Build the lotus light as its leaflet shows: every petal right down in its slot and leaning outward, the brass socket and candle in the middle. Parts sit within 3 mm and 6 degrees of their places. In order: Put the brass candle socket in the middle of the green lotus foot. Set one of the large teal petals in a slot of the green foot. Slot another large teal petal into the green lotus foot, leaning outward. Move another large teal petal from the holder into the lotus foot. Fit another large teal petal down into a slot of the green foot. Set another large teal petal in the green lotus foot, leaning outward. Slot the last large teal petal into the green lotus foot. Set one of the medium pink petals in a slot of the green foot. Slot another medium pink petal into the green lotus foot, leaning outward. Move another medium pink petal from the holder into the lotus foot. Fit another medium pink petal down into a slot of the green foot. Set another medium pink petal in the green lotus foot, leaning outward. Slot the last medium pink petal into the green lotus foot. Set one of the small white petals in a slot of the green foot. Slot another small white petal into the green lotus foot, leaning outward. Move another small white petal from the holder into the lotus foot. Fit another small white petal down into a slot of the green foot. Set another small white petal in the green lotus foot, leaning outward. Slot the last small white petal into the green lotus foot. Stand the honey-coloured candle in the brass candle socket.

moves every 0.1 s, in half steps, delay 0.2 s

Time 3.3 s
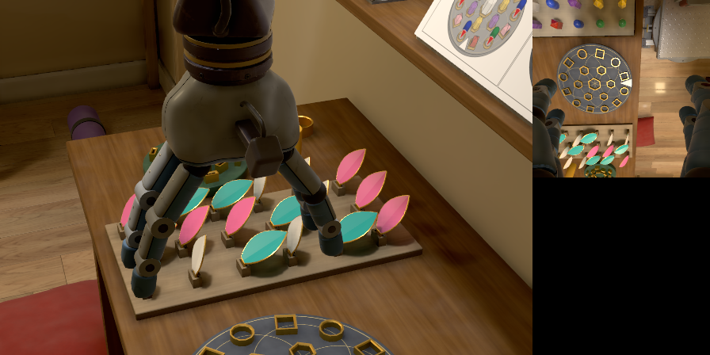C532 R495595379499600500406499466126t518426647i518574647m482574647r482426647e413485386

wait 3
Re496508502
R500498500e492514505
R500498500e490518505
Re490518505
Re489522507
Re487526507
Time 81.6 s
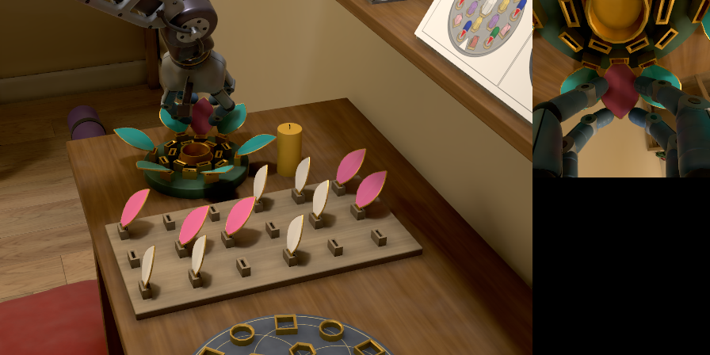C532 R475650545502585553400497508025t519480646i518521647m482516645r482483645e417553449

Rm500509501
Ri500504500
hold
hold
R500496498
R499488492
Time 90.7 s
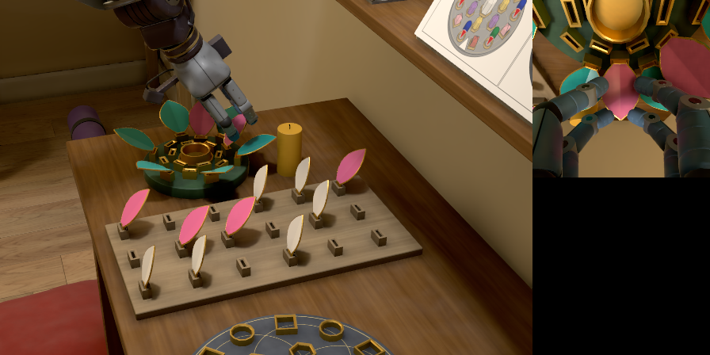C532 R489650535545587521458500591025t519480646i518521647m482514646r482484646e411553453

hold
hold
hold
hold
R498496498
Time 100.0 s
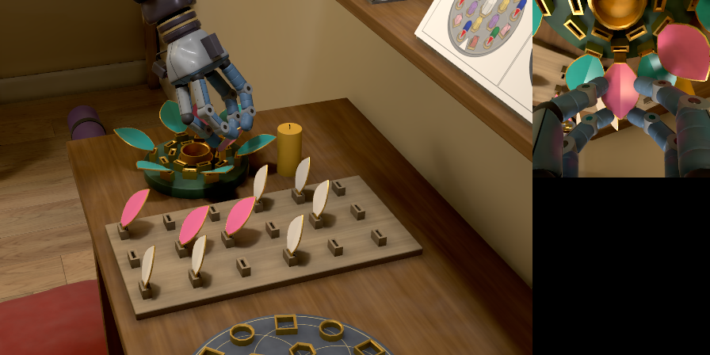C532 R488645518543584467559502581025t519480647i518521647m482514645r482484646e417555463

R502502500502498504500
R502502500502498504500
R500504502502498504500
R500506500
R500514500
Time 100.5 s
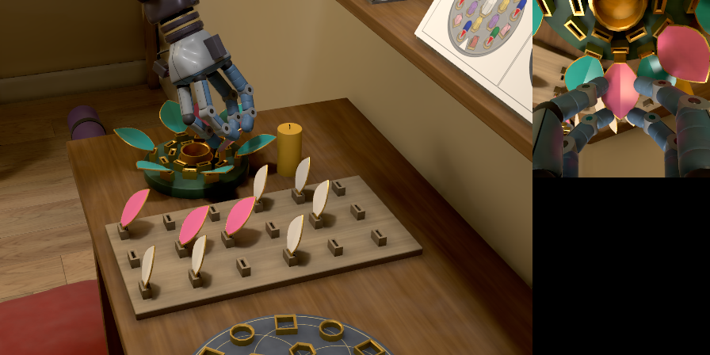C532 R488645518541586469558502582025t519480647i518521647m482514645r482484646e417555462

R500516500
R500516500
R500514500
R500512500
hold
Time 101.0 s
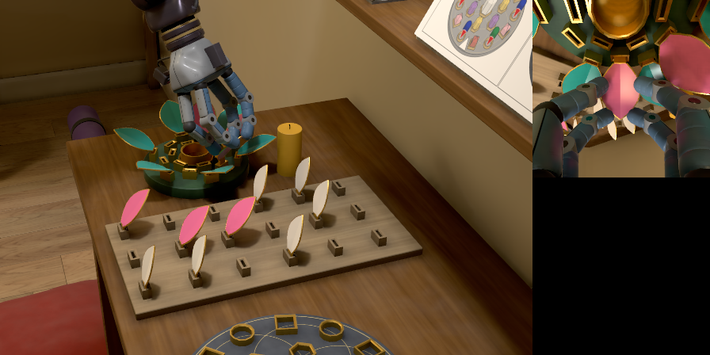C532 R488649518541586469557502582025t519480647i518521647m482514645r482484646e418555463

hold
hold
Rt500501499i500497498m500502500r500499500
Rt500495499i500503499m500510501r500492500
Rt500491500i500508500m500514502r500488501
Ri500509500m500513501r500488501
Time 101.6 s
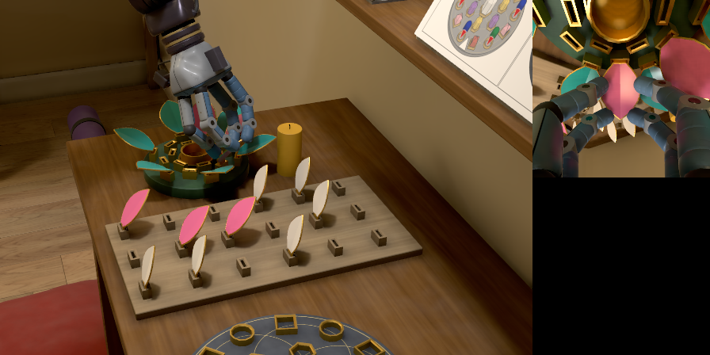C532 R488650518541586469557502582025t519480647i518521647m482514645r482484646e418556463

Ri500506500
Rr500497500
hold
R498498502
R494490505
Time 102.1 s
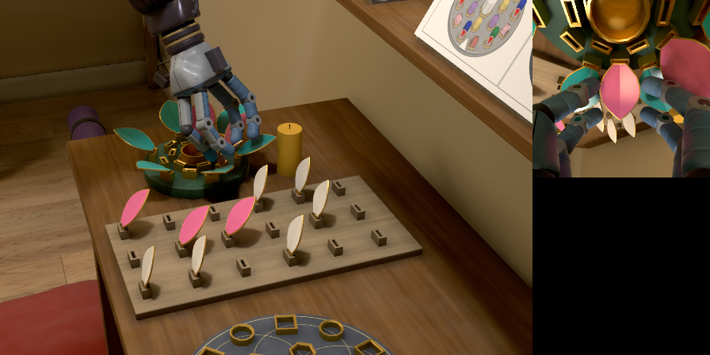C532 R488650518541586469557502582041t519472647i518529646m482529647r482471647e418556463

R491480507
R491470507
R492466505498504498500
R507466491492512497500
R526470476486520495500
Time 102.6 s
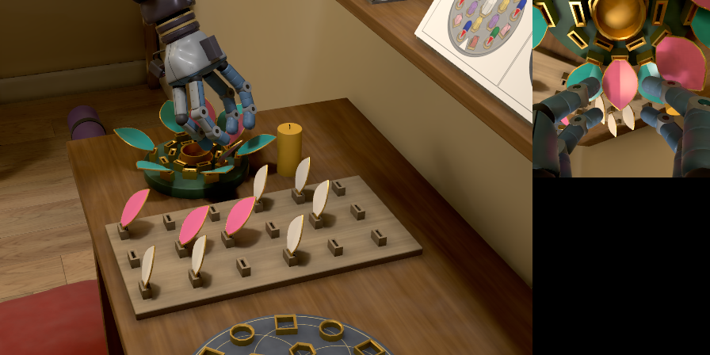C532 R486646520541586469557502582042t519471647i518529646m482529647r482471647e417555463

R546476454477528492500
R558482435469534491500
R563498418461538493500
R560508408460540498500
R548516411464534505500
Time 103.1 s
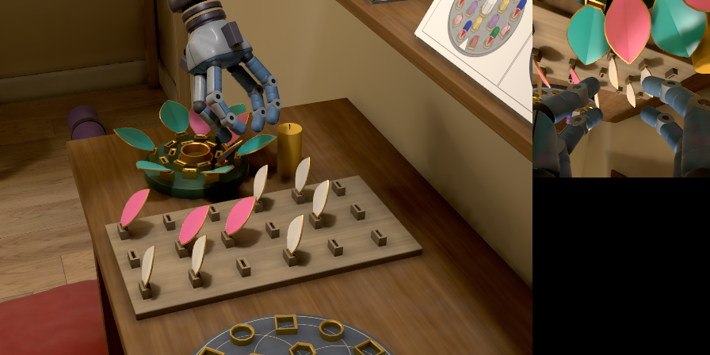C532 R496638508536575445575512565042t519471647i518529646m482529647r482471646e422560466

R533514423471528515500
R513514441482522524500
R498514460493518531500
R484514477501514538500
R477516488506512544500
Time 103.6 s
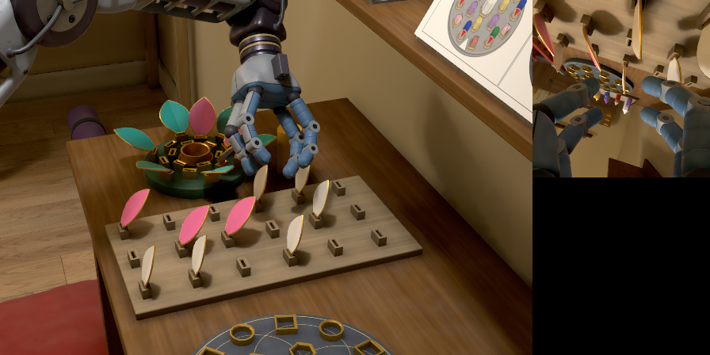C532 R504641488510561421585535538042t519471647i518529646m482529647r482471646e438574468

R484510497505508534500
R496506500504506520500
R500502502
hold
hold
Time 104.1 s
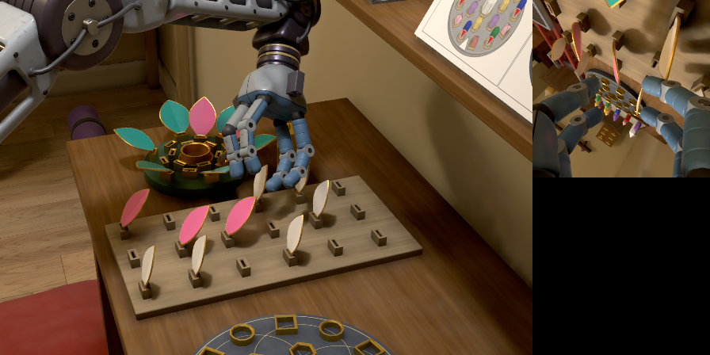C532 R500644486487563423575557533042t519471647i518529646m482529647r482471646e445580467

hold
R500504496500498502500t500504500i500497500m500497500r500503500
R497508492501496506500t500507500i500494500m500493500r500507500
R497510486501494508500t500510500i500491500m500490500r500510500
R497512484503492508500t500505500i500489500m500489500r500511500
R497512484503492508500t500505500i500496500m500495500r500505500
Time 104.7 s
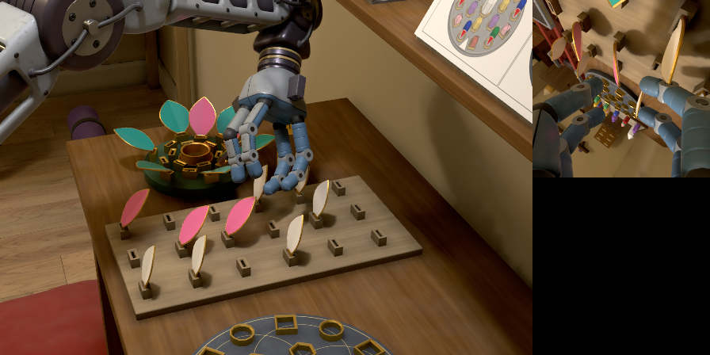C532 R500645485486562423574558534036t519475647i518527646m482527647r482474647e445580467

R497510486501492508500t500504500i500496500m500495500r500504500
R499510488501494506500t500503499i500498499m500497499r500503499
R499510490501496506500t500505498i500493498m500493498r500507498
R499510490502496504500t500501500i500498500m500499500r500501500
R497508492t500501500i500499500m500498500r500502500
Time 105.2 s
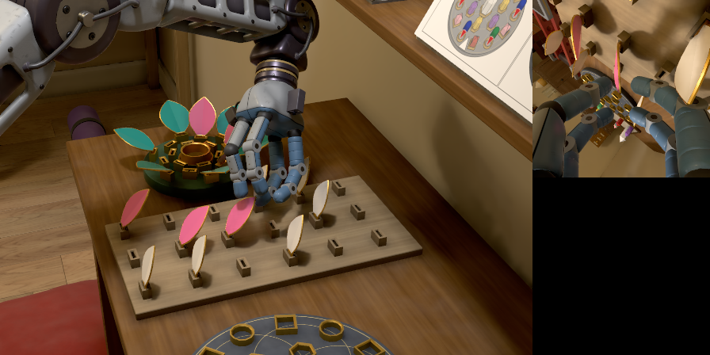C532 R499648481487562423567563540017t519484646i518517646m482516646r482484646e444577465

Rt500503499i500497499m500496499r500504499
R500502500t500499501i500501501m500502501r500498501
hold
hold
Rt500501500i500500501m500499500r500501500
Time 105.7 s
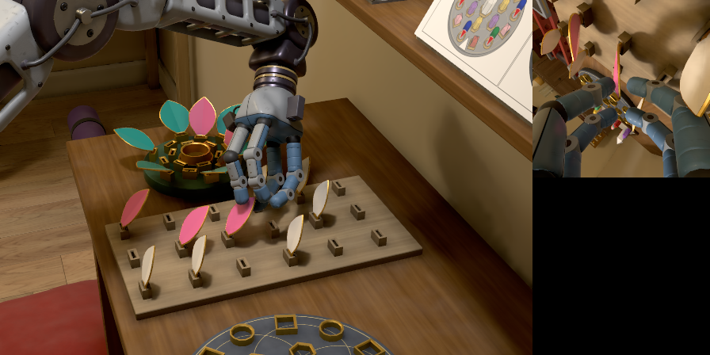C532 R499649480487563423565563541012t519486646i518514646m482513646r482487646e444576464

Rt500505500i500496500m500495500r500505500
Rt500506500i500495500
Rt500505500i500494500m500495500r500505500
Rt500506500i500495500m500495500r500505500
Rt500501500i500495500m500495500r500505500
R500498500i500494500m500495500r500505500
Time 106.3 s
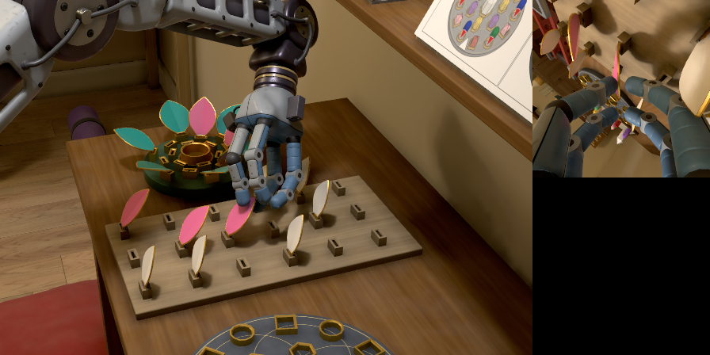C532 R499649480487563423565563541005t519490647i518511647m482510647r482490647e444576464

R498492498500500498500t500504498i500496498m500496498r500504498
R496482498501500494500t500509496i500492495m500492495r500508495
R490470501503502490500i500492495m500491495r500509495
R480464506505504486500i500491496m500491496
R463466515508510477500
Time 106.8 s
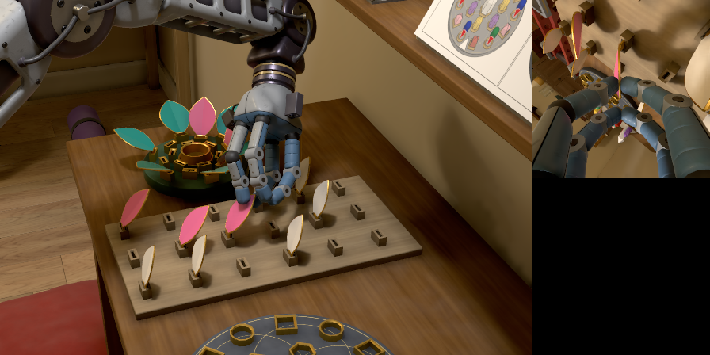C532 R499647480489563424567562541000t519492647i518507646m482506646r482494646e443574464

R446474527513518467500
R429480538522528456500
R418484545530538449500
R416482546538548450500
R421482541544556456500
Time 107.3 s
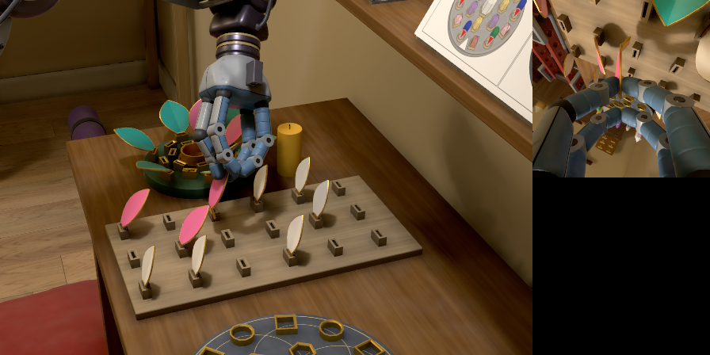C532 R488640485497573432585538537000t519493646i518507646m482506646r482494646e432561460

R433482536551562465500
R443482531554568475500
R452482526557572483500
R460484526557574491500
R466488523554576499500
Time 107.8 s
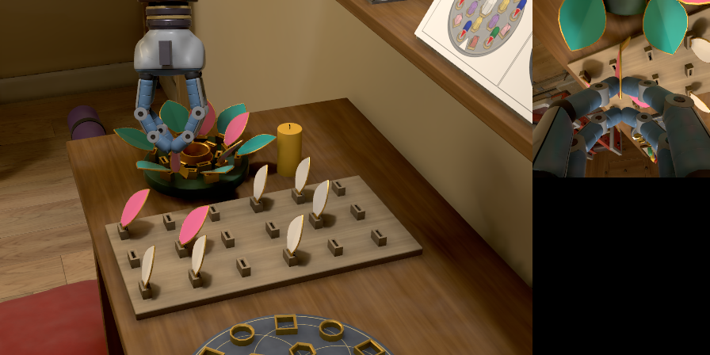C532 R468636496501594466600497493000t519493646i518507646m482506646r482494646e415543446

R470492523553578505500
R476494524551578512500
R480496524550578518500
R484500524546578524500
R486504523543576528500
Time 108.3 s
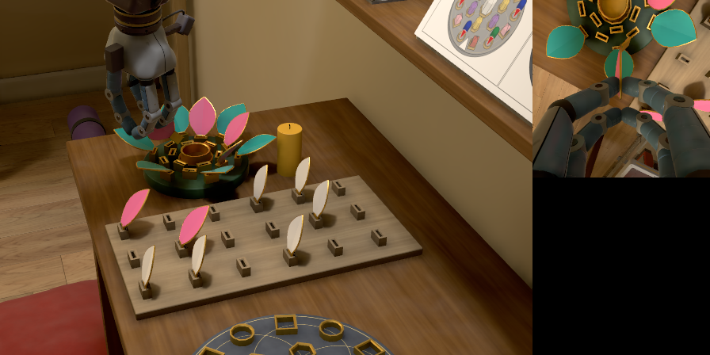C532 R459634503495599511576511436000t519493646i518507646m482506646r482494646e405533428

R488506523539574533500
R490506525537570535500
R492506525534566539500
R492510523530564542500
R492514523528560544500
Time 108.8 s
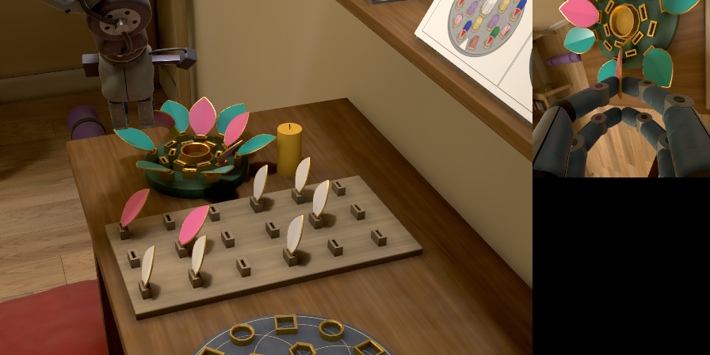C532 R455634512495584554505554416000t519493646i518507646m482506646r482494646e401530420

R492516523526554544500
R496520518521542536500
R495524514517532529500
R497524508510520517500
R498520504505508510500
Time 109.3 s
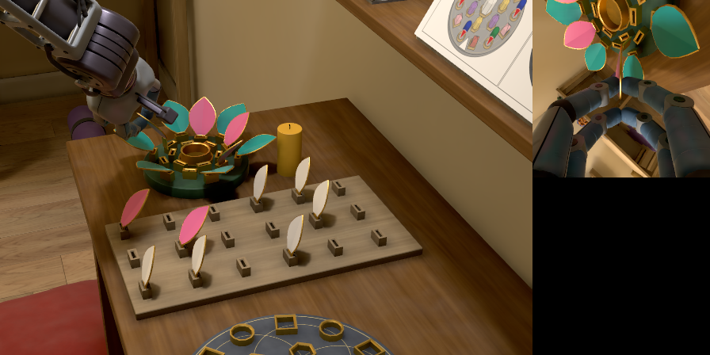C532 R453637518500568573444561443000t519493646i518507646m482506646r482494646e402531422

R500510502502502504500
hold
hold
hold
R498502500502500496500
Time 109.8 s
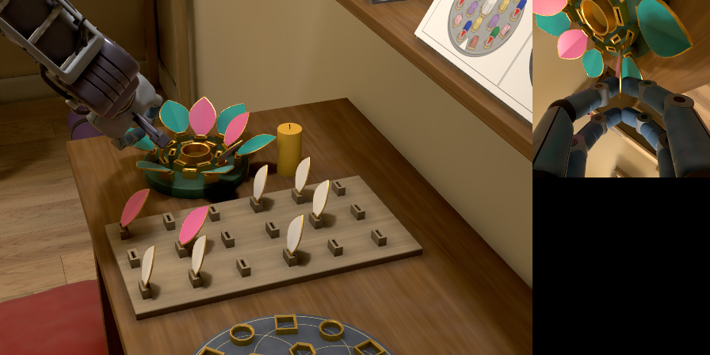C532 R452641520501565576434558452000t519493646i518507646m482506646r482494646e405532425

R498504500503500494500
R498504500503498492500
R500504500503498492500
R498508498
R498512500502500498500
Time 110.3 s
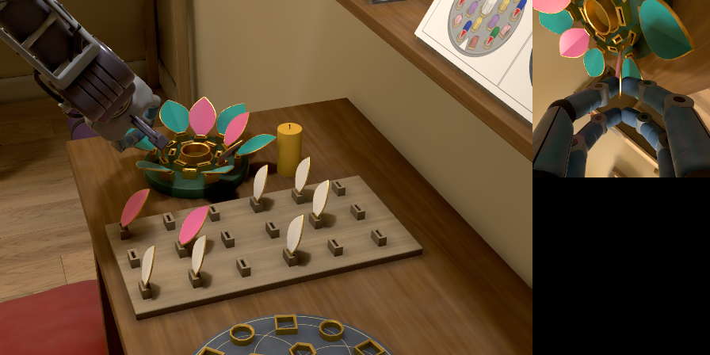C532 R452642520503563577437561452000t519493646i518507646m482506646r482494646e405532425

R500514500
R500514500
R500514500
R500514500
R500510500
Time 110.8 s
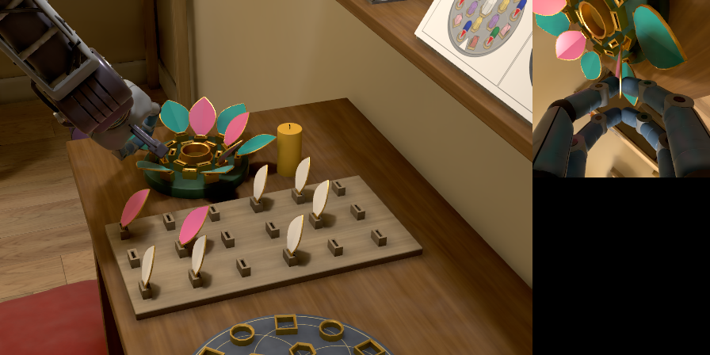C532 R452645520504562578438563453000t519493646i518507646m482506646r482494646e406533426

hold
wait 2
Rt500503499i500495498m500496498r500504498
Rt501500500i500499500m500499500r500501500
Rt500499500i500501500m500501500r500499500
hold
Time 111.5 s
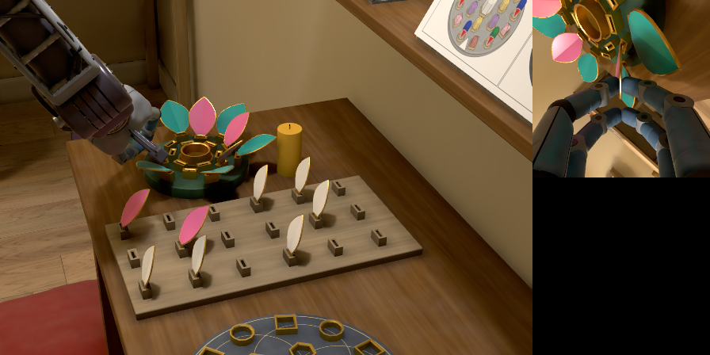C532 R452647520504562578438563453000t519493646i518507646m482506646r482494646e407534427

Rt500499500i500501500m500501500r500499500
Ri500501500m500501500r500499500
Rt500495500i500505500m500505500r500495500
Rt499494500i500507500m500507500r500493500
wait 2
Rm500502500
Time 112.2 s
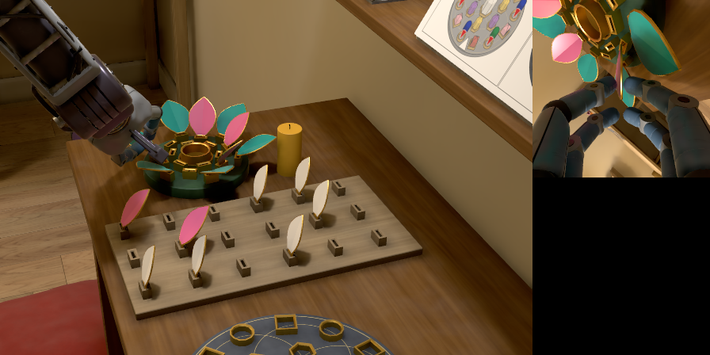C532 R452647520504562578438563453009t519487647i518512646m482511646r482489646e407534428

hold
R500496496r500499500
R499490488
R500482476
R499474468500498498500
R499472466495490490500
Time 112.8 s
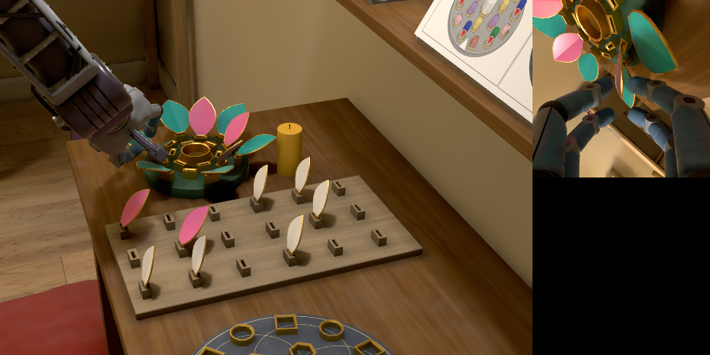C532 R452646518504562578438563453014t518485647i518515646m482515646r482485646e407533426

R502476472490478481500
R504482478483466471500
R508484481479454462500
R512486481476444456500
R514490481474438456500
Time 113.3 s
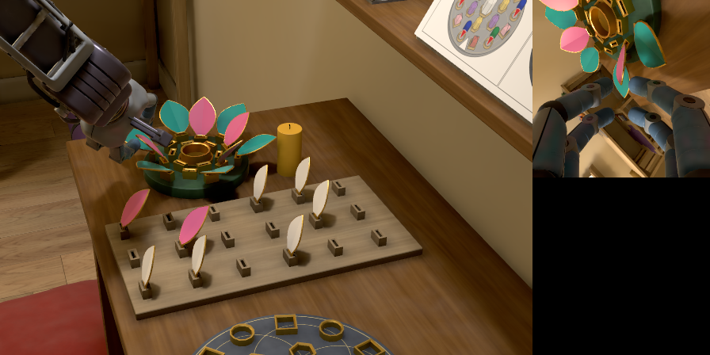C532 R452640511501566575455567441014t518485647i518515646m482515646r482484646e401530419

R516494480472434458500
R519498482468430461500
R522502480467428465500
R524506478463424469500
R526508478462422475500
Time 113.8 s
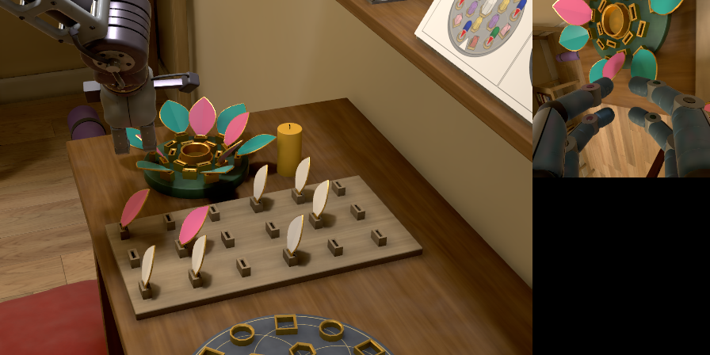C532 R456638505492583555522555420014t518485647i518515646m482515646r482484646e402530419

R530510477460420481500
R532510475459420488500
R532510473457418492500
R532512473456418500500
R534512471455418510500
